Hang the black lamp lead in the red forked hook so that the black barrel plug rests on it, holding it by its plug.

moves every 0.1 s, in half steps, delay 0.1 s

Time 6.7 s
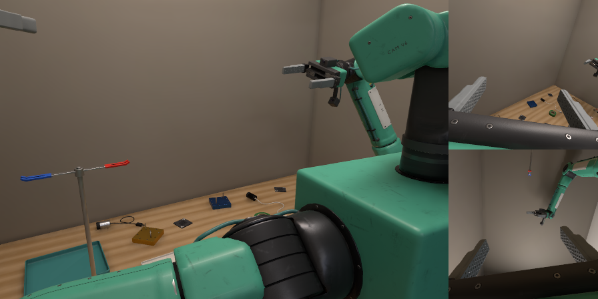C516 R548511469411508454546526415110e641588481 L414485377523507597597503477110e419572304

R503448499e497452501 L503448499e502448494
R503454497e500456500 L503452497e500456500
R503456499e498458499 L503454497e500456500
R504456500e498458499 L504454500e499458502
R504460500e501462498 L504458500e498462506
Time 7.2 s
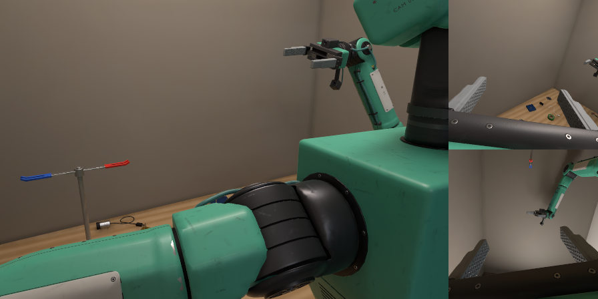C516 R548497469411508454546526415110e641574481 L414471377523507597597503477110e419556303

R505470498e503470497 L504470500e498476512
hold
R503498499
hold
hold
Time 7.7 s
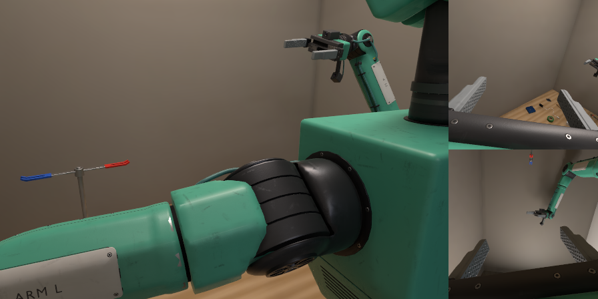C516 R548494469411508454546526415110e642570481 L414468378523507597597503477110e419553305

hold
B500500501
B502497510
B506492526
B511487544
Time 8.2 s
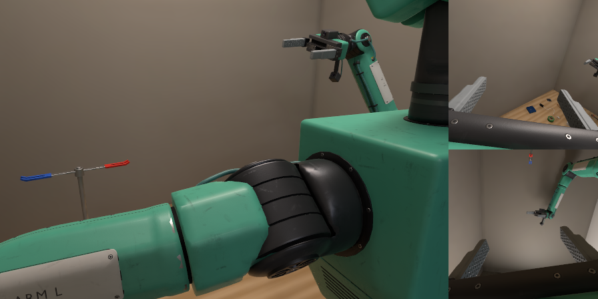C516 R545493469413508451549526417110e638570484 L414468373520507598598503480110e421553301

B515483557
B517481565
B517480569
B516481567
B515483560
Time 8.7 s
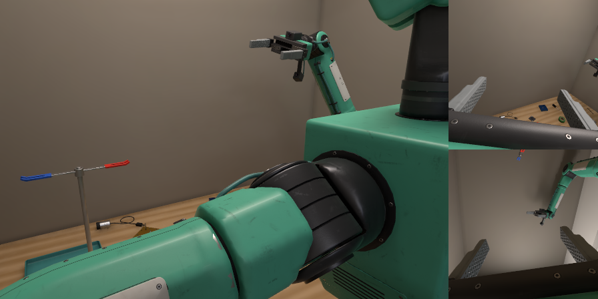C516 R522494470426508433567526430110e609570506 L416468347497507600600503503110e440553278

B512486547
B508490532
hold
hold
hold
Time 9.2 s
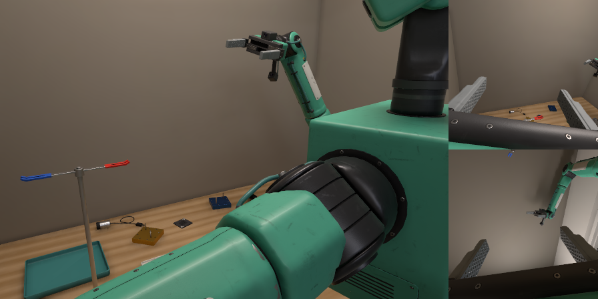C516 R512494469433507426573526437110e594570513 L419468336487507599599503513110e450553269

hold
hold
hold
hold
hold
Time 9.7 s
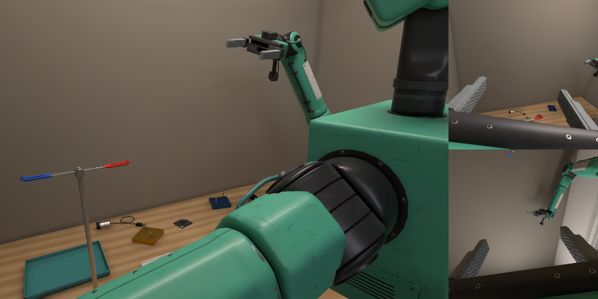C516 R512494469433508426573526437110e595570513 L419468336487507599599503513110e449553269

hold
R490516503501502498460
R476538506499506497460
R458562510498510495460
R444580513498514493466
R437590515499516491500
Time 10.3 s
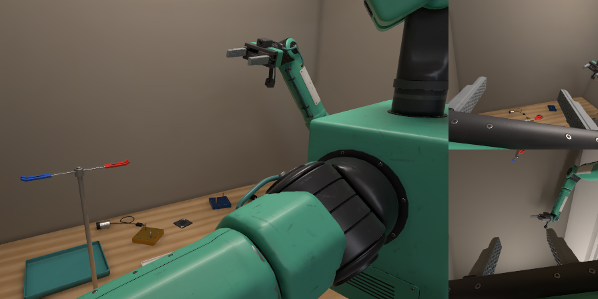C516 R505503470430509429570523433052e596576511 L419468336487507599599503513110e449553270

R437592515499516491500
R439592516500516489500
R439592516500516489500
R439592516499516491500
R439590516499518491500
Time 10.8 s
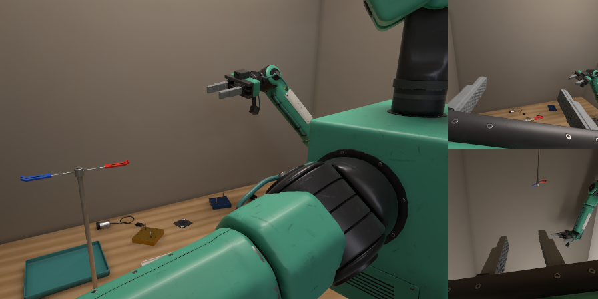C516 R489526474422515439563518424046e597584508 L419468336487507599599503513110e449553270

R439590516500518489500
R439590516500518489500
R441592516498518489500
R441592516498520489500e482530479
R441592516500520489500
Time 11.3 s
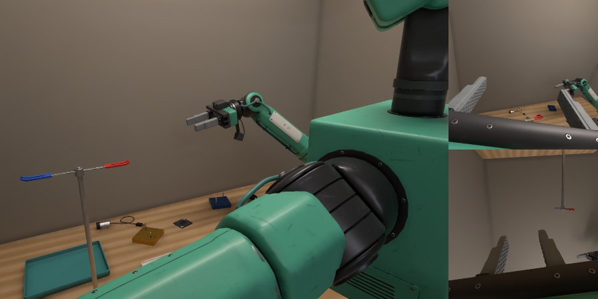C516 R471553478415523453551510414046e594593503 L419468336487507599599503513110e449553270

R441592516500520489500
R441592516498522489500
R441594516499522487500
R442592517499524487500
R442592517499524487500
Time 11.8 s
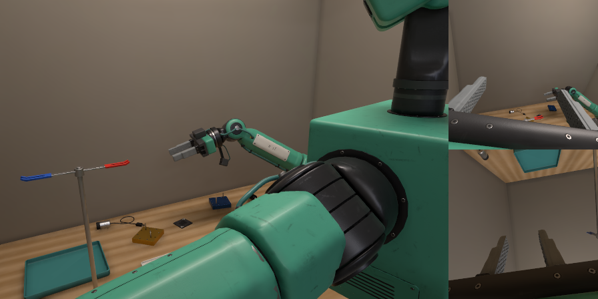C516 R454578482411532469535505406046e588599497 L419468336487507599599503513110e449553270

R444594520499526487500
R444594520499526485500
R444596518497528484500
R446594518498530482500
R448594519498532482500
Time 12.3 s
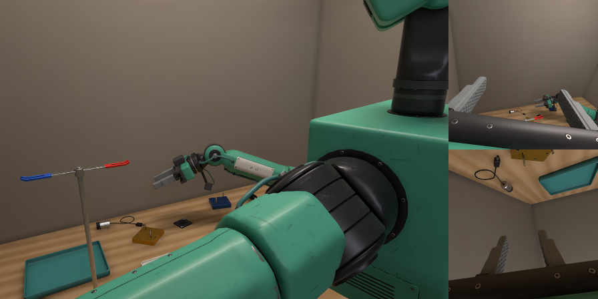C516 R438604486411544489512500401046e576603488 L419468336487507599599503513110e449553270

R450594520499532480500
R455590517497534480500
R461580518497534480500
R474564514497530484500
R483546511499524487500
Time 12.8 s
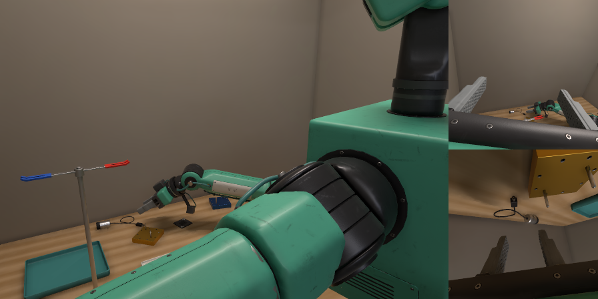C516 R426628491421560512484499401046e562605476 L419468336487507599599503513110e449553270

R491528507499518491500
R495514507500512494500
R500506504
hold
hold
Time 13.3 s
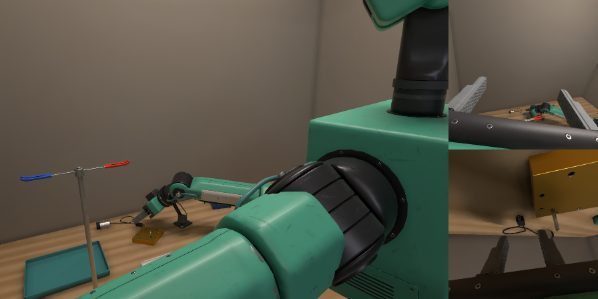C516 R424634492426564521473500404046e557604472 L419468336487507599599503513110e449553269

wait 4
R504496500
hold
hold
hold
R502496501500500500490
R500500500
R500504500
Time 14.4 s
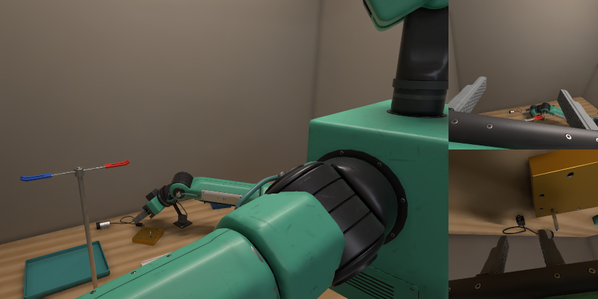C516 R424634493426564521473500404046e557604472 L419468336487507599599503513110e449553269

R500508500
R502508501
R502508501500498500500
R502508501
R502506501
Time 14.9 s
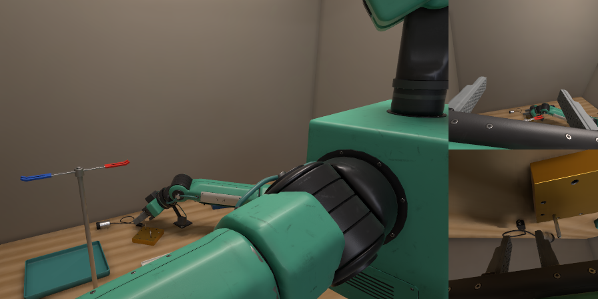C516 R423636493426565520474500403036e557604472 L419468336487507599599503513110e449553269

R502506501
R502508501
R503508499
R503508499
R502506501
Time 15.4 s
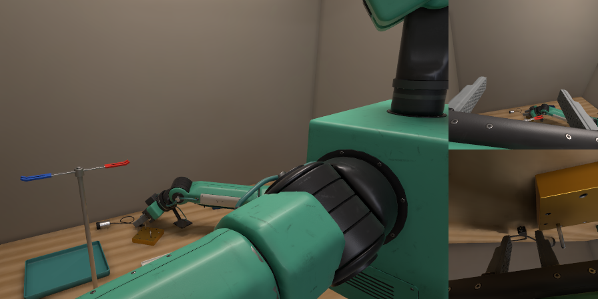C516 R423639493426564520474500403036e557605471 L419468336487507599599503513110e449553269

R502506501
R503506499
R503506499
R503506499
R503498499
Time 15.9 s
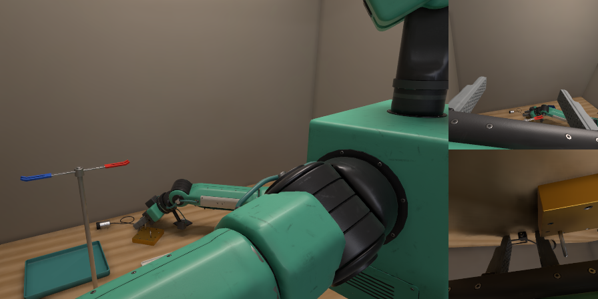C516 R423640493426564520474500403036e557605471 L419468336487507599599503513110e449553270

hold
hold
hold
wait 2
R503496499500498500484
R503496499500498500464
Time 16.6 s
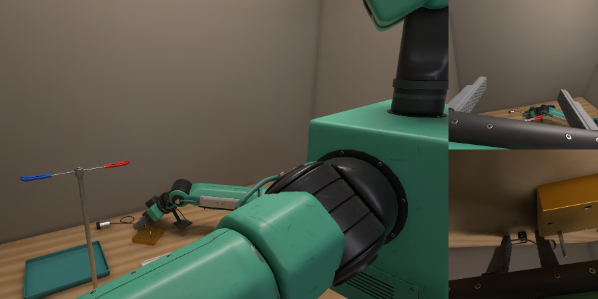C516 R423640493426564520474500403036e557605471 L419468336487507599599503513110e449553269

R503496499
hold
hold
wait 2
R500486500503498499500
R496472499509494499500
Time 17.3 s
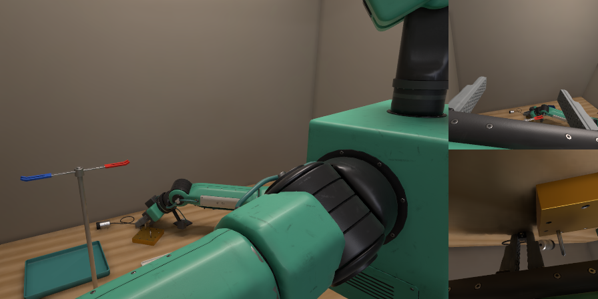C516 R423640492426565519475500403011e557605471 L419468336487507599599503513110e449553269

R490448498516486497500
R484430498521482495500
R474408497524478494500
R467398492525478495500
R462392492525478495500
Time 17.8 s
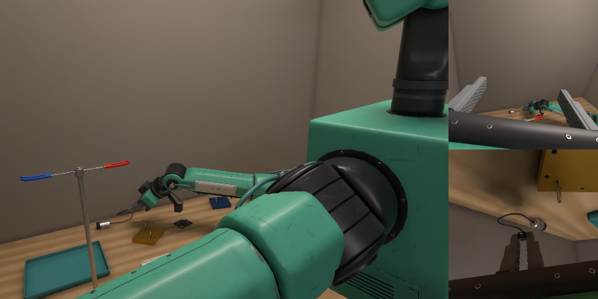C516 R418623492426564519490518402011e553597475 L419468336487507599599503513110e449553269

R460394492525478495500
R460392492527478495500
R462392492527478495500
R464392493527478495500
R468394494527478495500
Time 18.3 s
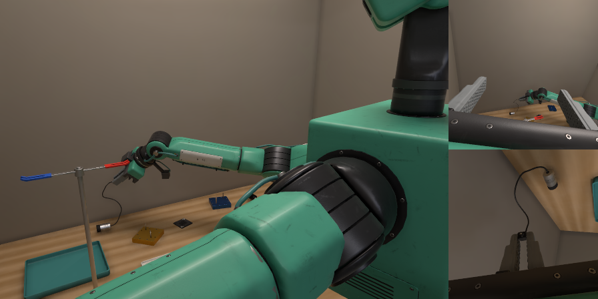C516 R406593490425563520512543411011e540572475 L419468336487507599599503513110e449553269

R474400495527478495500
R482410496527480497500
R490422498527480497500e478452483
R498434499527478495500
R503440499527478495500
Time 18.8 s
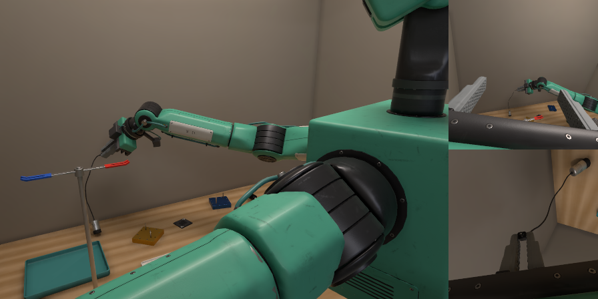C516 R400571489423561520531562428011e534557473 L419468336487507599599503513110e449553270

R505440498527480495500
R508442495527480495500
R512442490527480495500
R516442485527480495500
R518442479525478495500
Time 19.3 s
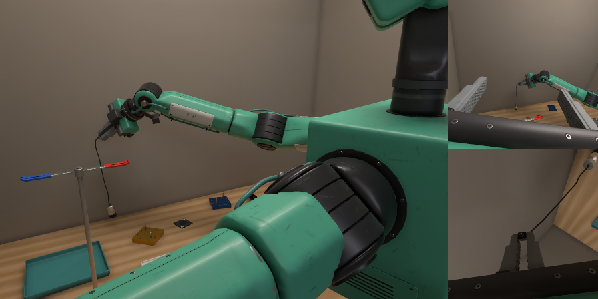C516 R401558488422559521544575450011e534550475 L419468336487507599599503513110e449553270

R524440475526478493500
R528442470528478493500
R531444462528478493500
R534452459527478491500
R539462453525476490500
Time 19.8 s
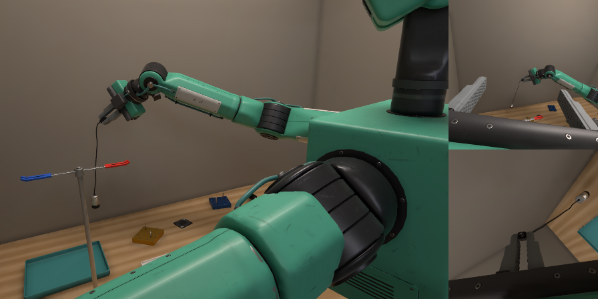C516 R408543479422560520557580483011e538542480 L419468336487507599599503513110e449553270

R540472449525476490500e512490513
R543484448525476490500e512498513
R545492442526474488500e512494513
R547496443526474488500e512492513
R545494442526474488500e508492507
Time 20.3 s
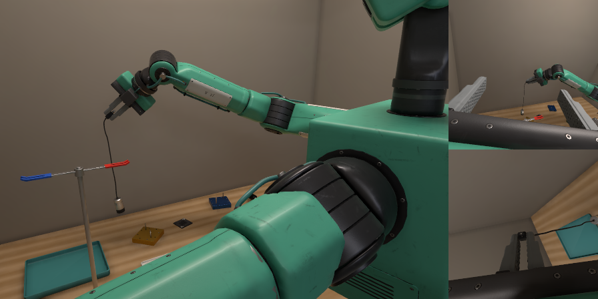C516 R418539466424562517564575513011e542540484 L419468336487507599599503513110e449553270

R545498442526472488500e506490507
R545496442523472489500e506488507
R544496444523472489500
R545500442524472488500
R545496442524472488500
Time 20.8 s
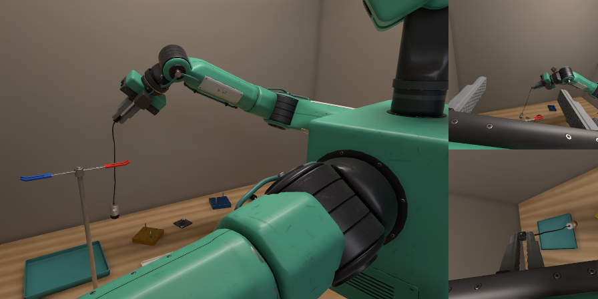C516 R429539451426566512564563545011e545538487 L419468336487507599599503513110e449553269

R545496442524472488500
R545496442523470489500
R546498440523470489500
R545498442523470489500
R544496444524470492500e495486492
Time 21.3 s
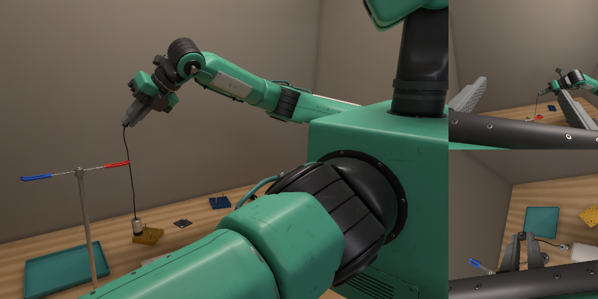C516 R440539436430571509553543573011e546532488 L419468336487507599599503513110e449553269

R544498446524470492500
R540498449522470491500
R536496456522472493500
R532498461522472493500
R528500466522472493500
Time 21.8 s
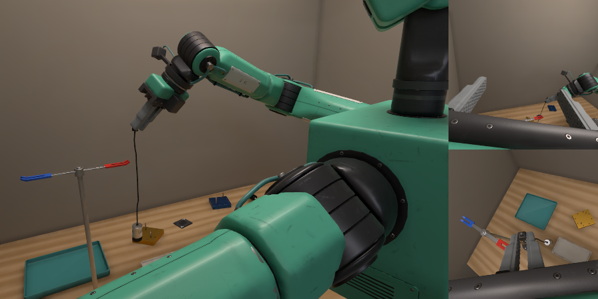C516 R450538422434575505531521593011e545526486 L419468336487507599599503513110e449553269

R524498470523472496500
R520498475522472498500
R516498480520476497500
R513496488514482497500
R509496493509490499500
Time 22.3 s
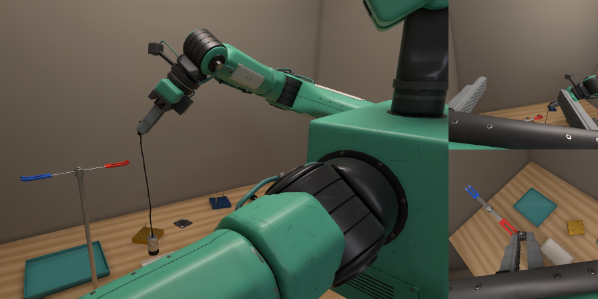C516 R454538416436576504509502600011e545521484 L419468336487507599599503513110e449553269

R506498496
R505498498502498501500
R504498500
hold
hold
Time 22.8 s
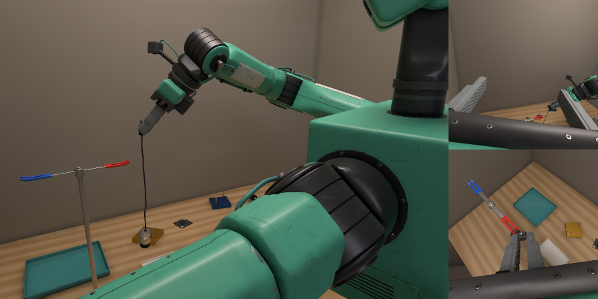C516 R455538416435576504507500600011e545521484 L419468336487507599599503513110e449553269

hold
hold
R504500500
hold
hold
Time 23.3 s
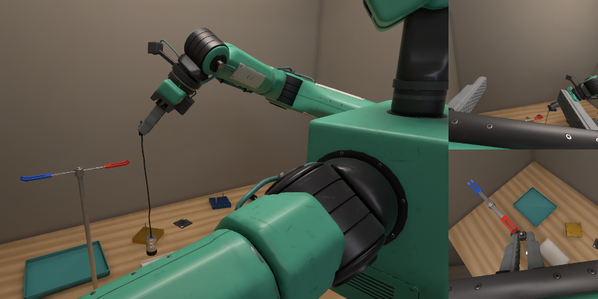C516 R455538416435576504507500600011e546521484 L419468336487507599599503513110e449553269

hold
hold
hold
hold
hold
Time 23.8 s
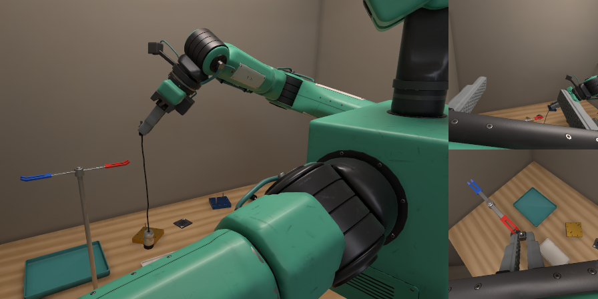C516 R455538416435576504507500600011e546521484 L419468336487507599599503513110e449553269

hold
hold
hold
hold
hold
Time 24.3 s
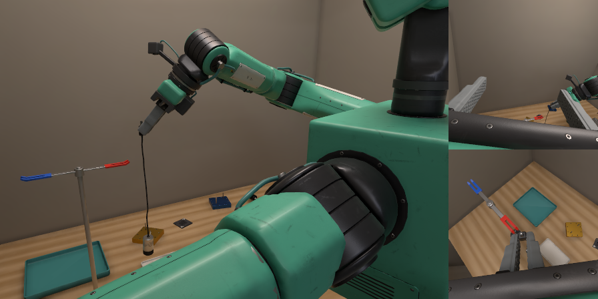C516 R455538416435576504507500600011e546521484 L419468336487507599599503513110e449553269

hold
hold
hold
hold
hold
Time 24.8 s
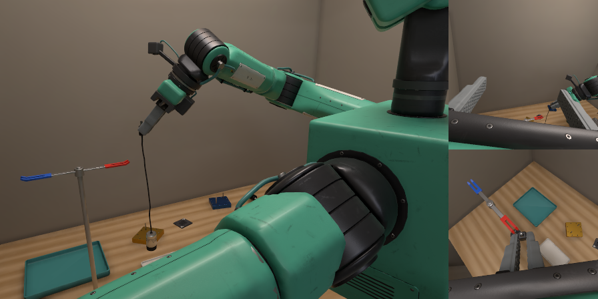C516 R455538416435576504507500600011e546521484 L419468336487507599599503513110e449553269

hold
hold
hold
hold
hold
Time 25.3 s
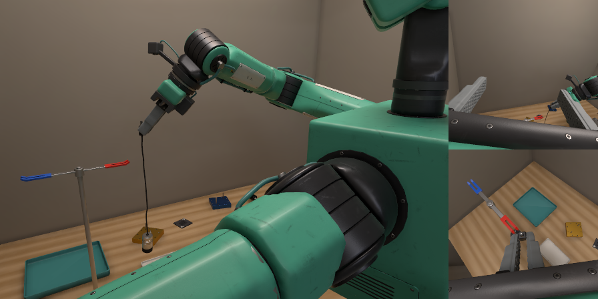C516 R455538416435576504507500600011e546521484 L419468336487507599599503513110e449553269

hold
hold
hold
hold
hold
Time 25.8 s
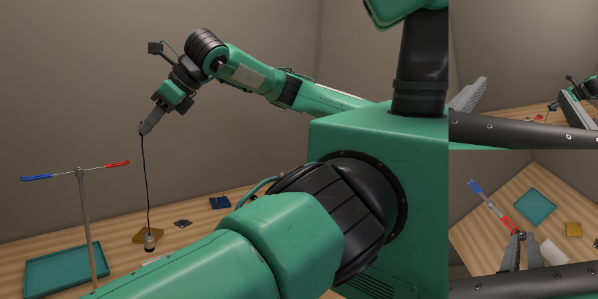C516 R455538416435576504507500600011e546521484 L419468336487507599599503513110e449553269

hold
hold
hold
hold
hold
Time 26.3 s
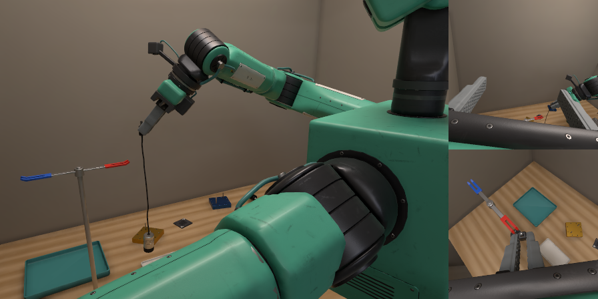C516 R455538416435576504507500600011e546521484 L419468336487507599599503513110e449553269

R500508500
R497518497
R492528493
R486532491
R480530486
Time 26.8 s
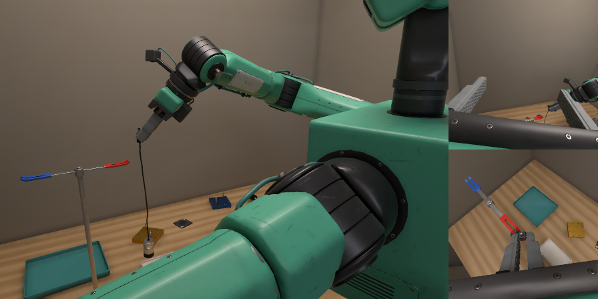C516 R453543415436576504507500600011e545523484 L419468336487507599599503513110e449553269

R476526485
R471518481
R469512480e473514471
R473506481
R478506485
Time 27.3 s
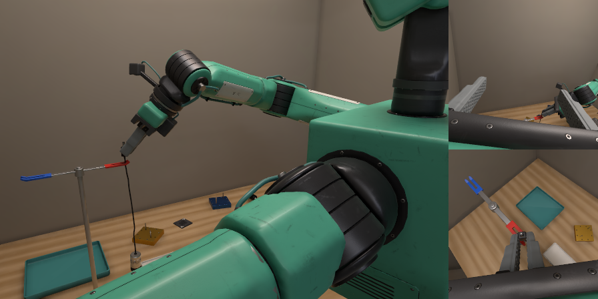C516 R445549410436576504507500600011e539526479 L419468336487507599599503513110e449553269

R486506491
R495504496500500500500
hold
hold
R504498500
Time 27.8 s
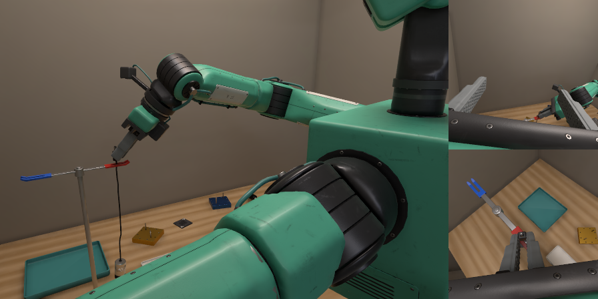C516 R442551408436576505507500600011e537527476 L419468336487507599599503513110e449553270

hold
hold
R503500499
R503502499
R504504500
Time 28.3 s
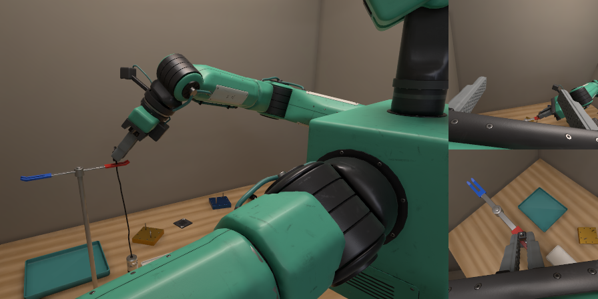C516 R442551408436576505507500600011e537527475 L419468336487507599599503513110e449553270

R504504500
R504504501
R504504501
R504504500
R503506499
